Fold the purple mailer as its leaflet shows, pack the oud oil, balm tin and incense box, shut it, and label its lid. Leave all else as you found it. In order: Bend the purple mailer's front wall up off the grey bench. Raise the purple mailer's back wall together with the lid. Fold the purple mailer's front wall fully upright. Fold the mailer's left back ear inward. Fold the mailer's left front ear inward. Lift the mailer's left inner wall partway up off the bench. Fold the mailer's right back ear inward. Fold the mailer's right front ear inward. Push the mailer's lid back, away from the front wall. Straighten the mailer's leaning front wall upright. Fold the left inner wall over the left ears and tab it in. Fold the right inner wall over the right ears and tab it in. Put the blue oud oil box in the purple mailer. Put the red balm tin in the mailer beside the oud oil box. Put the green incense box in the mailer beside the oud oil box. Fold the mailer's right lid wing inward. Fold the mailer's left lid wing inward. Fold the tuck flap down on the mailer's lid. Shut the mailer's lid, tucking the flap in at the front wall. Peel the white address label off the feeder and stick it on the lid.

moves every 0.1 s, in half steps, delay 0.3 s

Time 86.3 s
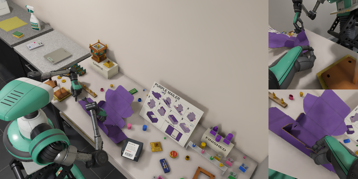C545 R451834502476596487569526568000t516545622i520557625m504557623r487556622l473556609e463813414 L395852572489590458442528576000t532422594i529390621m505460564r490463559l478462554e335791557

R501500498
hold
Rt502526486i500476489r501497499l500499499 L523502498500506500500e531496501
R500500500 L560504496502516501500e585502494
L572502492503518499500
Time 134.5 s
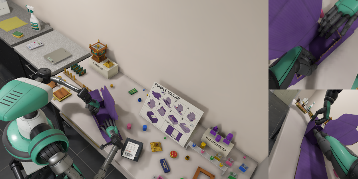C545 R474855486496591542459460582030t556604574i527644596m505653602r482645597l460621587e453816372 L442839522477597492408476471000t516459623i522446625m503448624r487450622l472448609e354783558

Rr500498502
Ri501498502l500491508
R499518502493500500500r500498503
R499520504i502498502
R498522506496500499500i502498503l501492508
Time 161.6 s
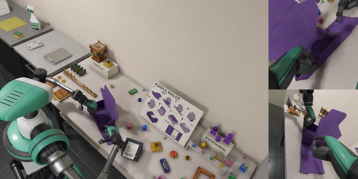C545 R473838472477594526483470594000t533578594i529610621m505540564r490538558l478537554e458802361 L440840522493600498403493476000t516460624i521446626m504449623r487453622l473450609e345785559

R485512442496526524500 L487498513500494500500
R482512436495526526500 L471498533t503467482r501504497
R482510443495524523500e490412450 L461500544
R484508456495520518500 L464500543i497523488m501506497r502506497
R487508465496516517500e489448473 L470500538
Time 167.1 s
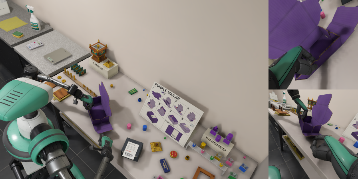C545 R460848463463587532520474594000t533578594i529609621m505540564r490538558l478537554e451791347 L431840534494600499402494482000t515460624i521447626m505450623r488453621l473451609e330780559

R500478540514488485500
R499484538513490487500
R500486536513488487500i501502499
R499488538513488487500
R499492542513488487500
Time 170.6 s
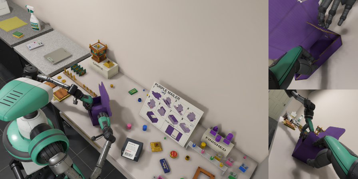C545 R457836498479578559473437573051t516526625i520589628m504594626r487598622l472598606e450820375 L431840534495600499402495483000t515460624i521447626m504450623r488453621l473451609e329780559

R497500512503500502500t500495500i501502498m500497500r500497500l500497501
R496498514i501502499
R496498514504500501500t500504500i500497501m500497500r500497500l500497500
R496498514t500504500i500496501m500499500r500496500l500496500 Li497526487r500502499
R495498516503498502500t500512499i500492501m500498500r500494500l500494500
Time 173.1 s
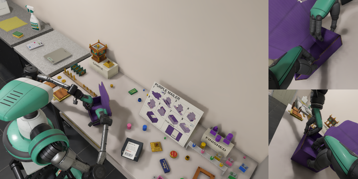C545 R452839510488595530465468588042t515519624i521575625m504577625r488572622l472574609e462816394 L431840534495600499402495483000t515460624i521447626m504450623r487453621l473451609e329781559

R499516504477498492500r500499500 Li497527486
R501518503480498494500
R500518500482500495500t500504500i500499501r500499500l501499500
R501520498483500493500
R501518498483500493500t500504500i500498500m500498500r500498500l500498500
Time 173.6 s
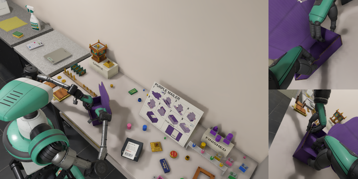C545 R452841510493599515462483591036t515522623i521573624m504574624r488570622l472573609e464814399 L431840534495600499402495483000t515460624i521447626m504450623r487453621l473451609e329781559

R502524497486500496500i500497500m500497501l500498500
R502532497491500496500t500503500i500497500l500498500
R503528495t500503500i500497500m500498500r500499500l500498500
R503516495t500505500m500498500l500497500
R503508495t500506499i500497499m500497499
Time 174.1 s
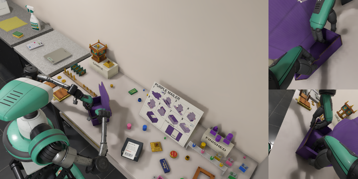C545 R453846509498600503461497592029t515526624i521570625m504571625r488569622l472570609e465812404 L431840534495600499402495483000t515460624i521447626m504450623r487453621l473451609e329781559

Rt501506499i500496500m500497500r500499500l500497500 Lt501468484
R503506495505500503500t501506498i500495499m500496499r500498500
R504506493513500506500t501507498i500494499m500495499
R506506492516500508500t501509498i499493499r500498499l500499500
R506504492516500508500m500494499r500497499
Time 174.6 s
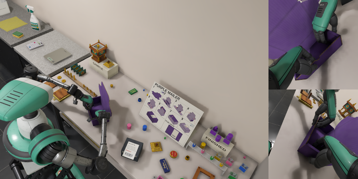C545 R453848508499600502461498592024t515530623i521569625m504569625r488568622l472567610e465813404 L431840534495600499402495483000t515460624i521447626m504450623r487453621l473451609e329781559

R504504493516500508500t501509498i500492499
R504504493517500507500t501510497i500490497m501492498l500498500
R504504493519500508500t501512497i500489497
R506502494519502508500i499489497r500496499l501497499
R505502496t501513496i499488497m500492497
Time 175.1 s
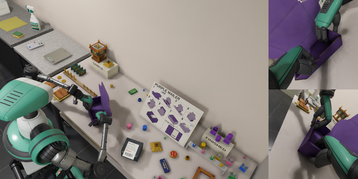C545 R453848507492598516462482591020t515533623i521568626m504568626r487568622l472566610e463815397 L431840534495600499402495483000t515460624i521447626m504450623r487453621l473451609e329781559

hold
Rt501514495i500489496m500492497r501496499
R502500501502500501500
Rt501515495i500489497l500498500
R502500501t502516495m500494498r500497500l500498500
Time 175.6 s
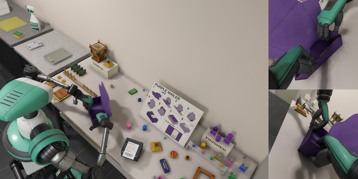C545 R453849507489596526463472588014t515535622i521564625m504565625r487565621l472565609e461817392 L431840534495600499402495483000t515460624i521447626m504450623r487453621l473451609e329781559

Rt502517494i499489497m500494498l500498500
Rt502519493i499488496m500493497l500497500 Li497527485r501501500
Rt502520492m500493497r500496499
Rt502521492i499488496l500497499
Rt502521491i499489496m500494498l500496499
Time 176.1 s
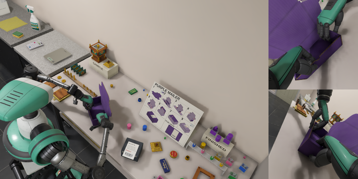C545 R454849506489596526463471588009t516537622i521561624m504562624r488563621l472564609e461817391 L431840534495600499402495483000t515460624i521447626m504450623r487453621l473451609e329781559

Rt502522491i500489496m501494498
Rt502519492i500490496m501495498l501498500
R499500509491502496500t501507497i500497499m500498499r500499500l501499500
R498500511479502491500t500499500i499501500m499501500r500501500l500501500
R497500512472504489500t500499500i500502500m499502500r500502500l500502500
R497500512470504487500t500499500i500503500m500503500r500503500l499503500
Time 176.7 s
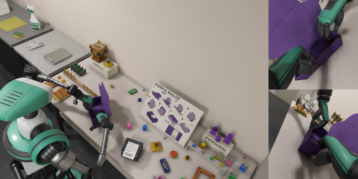C545 R454849506489596526463472588004t515539622i521558624m504559624r488560621l472562609e461816391 L431840534495600499402495483000t515460624i521448626m504450623r488453622l473451609e329781559

R498500511479502491500t500499500i500503500m500503500r500503500l500503500
Rt500501499i500501500
hold
Rt499497501i501502501m500501501r500500501l500497500
Rt499496502i500500502m500498502r500497501l500495500
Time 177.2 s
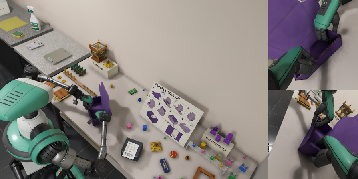C545 R453849507497600506463493593013t516533623i521561624m504561624r488563621l472565609e464814400 L431840534495600499402495483000t515460624i521448626m504450623r488453622l473451609e329781559

R502500501i500499501l500495500
Ri500496500m500496500r500495500l500495500
Ri500495500m500494500r500495500l500495500
Ri500495500m500494500r500495500l500495500
Ri500495500m500495500r500495500l500495500
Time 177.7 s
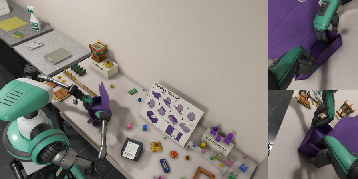C545 R453849507498600506463494593017t515529625i521561625m504561626r488561622l472561609e464814401 L431840534495600499402495483000t515460624i521448626m504450623r488453622l473451609e329781559

Ri500495500m500494500r500495500
Ri500495500m501499500r500495500l501500500
Rt501506499i500499499m501498499r500499499l501499500
Rt502517495i500494497m501496497r500497499
Rt503528490i499488494m500493496r500496498l500498499
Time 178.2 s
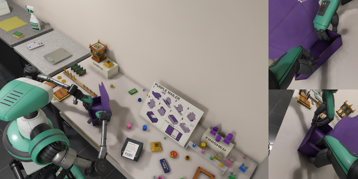C545 R453848508498600506463494593010t515529625i521554626m503554626r488554622l472554609e464814401 L431840534495600499402495483000t515460624i521448626m504450623r488453622l473451609e329781559

Rt504535483i498482491m500490494r501494497l500497499
Rt504533484r501493497
R501500498t504534484i497482492m501489495r501494497
R502500497505500503500l501497499
R503500495511502505500i495482491
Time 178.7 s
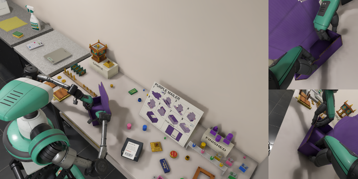C545 R453849507498600506462494592003t515534624i523552625m503553625r487553622l472554609e464814401 L431840534495600499402495483000t515460624i521448626m504450623r488453622l473451609e329781559

R506502494516502505500
R506502494516502505500
R507502497511502505500
hold
hold
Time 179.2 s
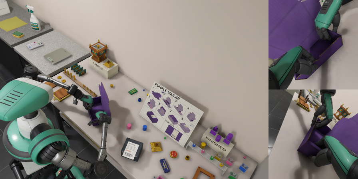C545 R453849507495599513462486592003t515534624i522552625m503553626r487553622l472554609e463814397 L431840534495600499402495483000t515460624i521448626m504450623r488453622l473451609e329781559

R504500501 L497508501
R504498501500500500500 L498502499
R515498488502498501500 L507502486501496503500
R526498474503496499500 L516502468499494502500
R540500457503492499500 L527502448499490502500
R552500446502490501500 L534502434501488503500
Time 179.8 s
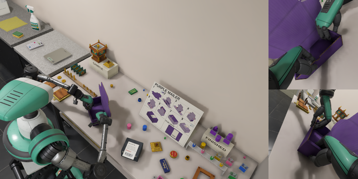C545 R453848507493598516462483591003t515534624i521553625m503553626r487553622l472554610e463815396 L431840534495600499402494483000t515460624i521447626m504449623r488453622l473451609e330781559

R560500439500488500500 L540504425501486503500i497528484r500503498e584524493
R563500436500486500500 L543504423500486500500e591522486
R565500435500486500500t503533484m502489493l502496499 L545502422500486500500
R565500435502486501500 L543502420501484503500
R562500438502488501500 L542504422501484503500
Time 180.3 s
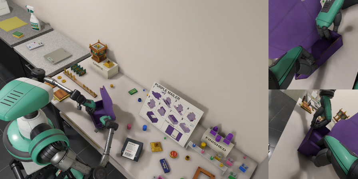C545 R463848496491598516454482587003t515534624i521553625m503553626r487553622l472554609e464812387 L439840521494600498404494474000t515460624i521447626m504449624r488452622l473451609e343786559

R557498442500488500500 L540502428501486503500
R549498451500490500500 L532502440499490502500
R540498462500492500500e506484487 L525502452500492500500e556506470
R529500474 L516502468500494500500
R519498486501498498500t501525490i498485493m500491496r501496498l501497499 L508504481501496503500t500476490i498522490r501502499
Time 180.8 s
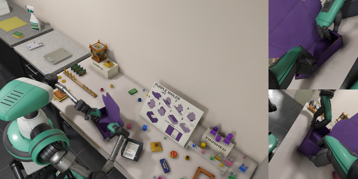C545 R477848480489598514443482580003t516535624i522553625m505553625r487553622l473554610e466807380 L450840501495600497408494461000t515460624i521447626m504449624r487452622l473451609e366792552

R509498494498500496500t500509498i499495498m500497499r500499499l500499500 L501504491t500492497i499508497m500501499r500501500
R506498499493504493500t500499500i501500500m500501500r500501500l500501500 Lt500501500i500499500m500499500r500499500
R504498501489504491500t500499500i501501500r500501500l500501500 Lt500501500m500499500r500499500l500498500
R502496501489504491500t500498499i500501499m500501499r500501500l500502500 L497502501t500502500i500499500m500498500r500498500l500497500
R502496501490504493500t500498499i500502499m500502499r500502500l500502500 Lt500502500i500499499m500498500r500497500l500496500
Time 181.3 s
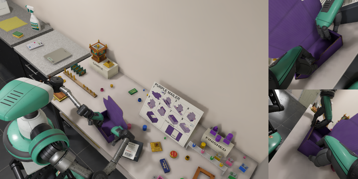C545 R483848474489599513438483577004t515534624i520554625m506553626r487554622l473555610e467805379 L455840494495600497410494457000t515460624i521446626m504449624r487452622l473451609e375793547

R502490501490504493500t500495500i500507500m500507500r500508500l500507500 L497494501t499506500i500491500m500494500r500493500l500493500
R497458501t500491501i500513500m500513500r500512499l500511499 L498458499500500500500t500511500i500486500m500488501r500485500l500483500
R497420501t500494501i500510500m499511500r500511500l500509499 L496420499t500510500i500488499m500487501r501487500l500488500
R498398499m499506500r500506500l500507499 L486420500t500507500i500495499m500491501r501492499
R498396496500502500500l499505500 L474442502m500496501r500494500l500494500
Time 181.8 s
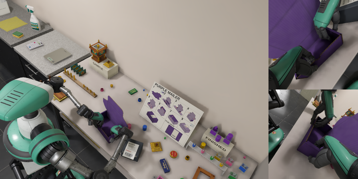C545 R484847474496600504440494580012t516531623i522558625m506558625r487558622l473559610e468803380 L454840494494600497410493457006t515464624i521442626m504445624r487448622l473446609e375793547

R498402477498514499500l499503500 L470456506l500495500
R499414461497526498500t499501500i499500500 L471460507e486478515
R498446467497522498500 L481474504
hold
L498500499
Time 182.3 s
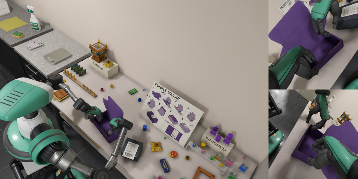C545 R484824473498600503443496582028t516525624i522568625m505568626r487569622l473571609e471796378 L450823494495600497410494457028t515474624i521431625m504432625r487432622l473430609e374787549

hold
hold
hold
R498498499
R498498499
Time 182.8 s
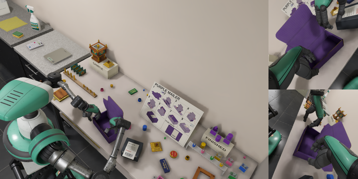C545 R484817468499600502452498587028t515526624i521568625m505568626r487569622l473571609e471792373 L447820495494600497410493457028t515475624i521431625m504432625r487432622l473429609e373785551

hold
hold
Ri500501500
Rt500496501i501506502m499502500r500499499
Rt500485502i501516502m500512501r501488493l501494499
Rt500472501i502527501m501525502r502475476l504480489
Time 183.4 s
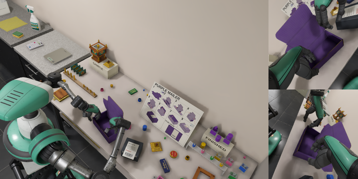C545 R483817468499600502451498587028t515526624i521568625m505568626r487569622l473571609e471792373 L447820495494600497410493457028t515475624i521431625m504432625r487432622l473429609e373785551

Rt501470499i502527499m502532500r503473456l507468468
Rt501477496m502525498r502485459l505475459
Ri501510497r501497475l501491465
Rr500502488l500500485
Rr500501495l500502494
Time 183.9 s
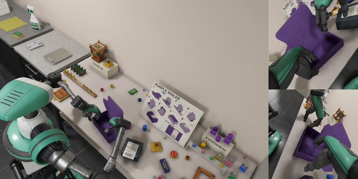C545 R483817468499600502451498587080t515499626i523595627m505593628r489542595l477548595e471792373 L447820495494600497410493457028t515475624i521431625m504432625r487432622l473429609e373785551

Rr500501497l500501497
Rl500500498 Lt500503500i500496501m500498500
Rr500500499l500500499 Lt500514502i501485503m500489502r501509495l501505499
Lt500527501i502472501m501476502r502526476l504520490
Lt500529499i502471498m502471501r502527460l507531472
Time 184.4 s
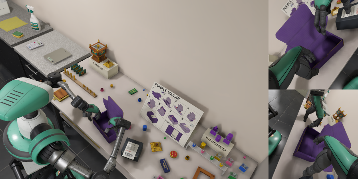C545 R483817468499600502451498587096t516488623i524605624m506606625r490540567l479539560e471792373 L447820495494600497410493457028t515475624i521431625m504432625r487432622l473429609e373785551

Lt500524497i502480497m502474498r502515456l505524457
Li501490497r501504473l502510463
Ll500501483
hold
Lr500500498l500500498
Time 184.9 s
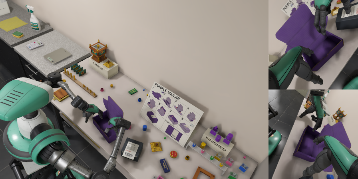C545 R483817468499600502451498587096t516488623i524605624m506606625r490540566l478539560e471792373 L447820495494600497410493457092t515506625i523398625m506401627r490461581l479461580e373785551

Lr500500498
Lr500500498
Lr500500498
Ll500499499
Lr500499499
Lr500499499
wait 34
R532492473498522499500t499510502i500491501m500496500 L500470500
R563486448498544496500t499516502i500486501m500490500 L500440500
R583482435499556494500t500517501i500485501m500488500e480448432 L501424498
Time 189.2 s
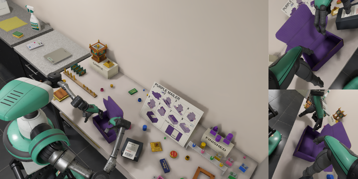C545 R483817468499600502451498587096t516488623i524605624m506606625r490540566l478539560e471792373 L447820495494600497410493457096t515512623i524397625m506394625r490460566l479461560e373785551

R586484439499556494500t500512500i500487500m500488500 L501432498
R588484446499556494500t500511500i500487500m500488500 L502456501
R590486451497554493500t500509500i500495500m500488500
R592486455497554493500t500503500m500493500 L499498502
R592486458497556493500t501510499i500496500m500498500r500500499l500500499 L499500502
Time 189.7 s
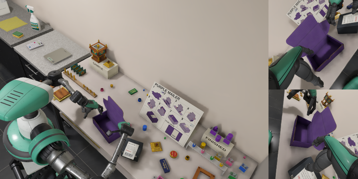C545 R499814457503600500484500599070t515506624i524588625m506593625r490540566l478539560e467784361 L447807494494600497410494457096t515512623i524397625m506394625r490460566l479461560e376780550

R594486459497556493500t500501500i500498500m500498500r499500500l501500500
R596486460497554493500t500504500i500497500m500496500r499500500
R596488463497554493500t499497500r500500501
R597488466497556493500t500498500m500498500
R597488466497556493500t500498500
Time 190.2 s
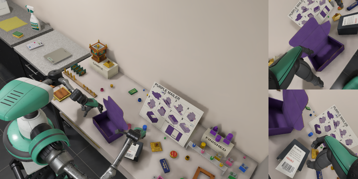C545 R523811445507600496533502594048t516517624i524579625m506583625r490540566l479539559e466779357 L447805495494600497410493457096t515512623i524397625m506394625r490460566l479461560e376779550

R597490466497554493500
R597490466497554493500
R596488463497556493500
R595488462497556493500
R588488465497552493500
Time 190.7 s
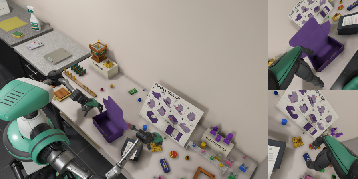C545 R548808435508599490574501568049t515515624i524579625m506579625r490540567l479539560e470782365 L447805495494600497410493457096t515512623i524397625m506394625r490460566l479461560e376779550

R556494477496532495500
R520496492497512498500
hold
hold
R499500502
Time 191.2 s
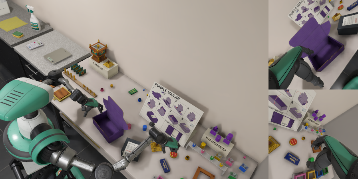C545 R570805426506599485595498530049t515515624i524579625m506579625r490540567l479539560e476782380 L448805495494600497410493457096t515512623i524397625m506394625r490460566l479461560e376779550

R501508503 L500506500e504514498
R502522501e502528504 L502520501e508544496
R502540501e504552505 L502538501e513572494
R502552501e506566506 L502550501e516588494
R501560503e506572506 L500558500499500502500e514594493
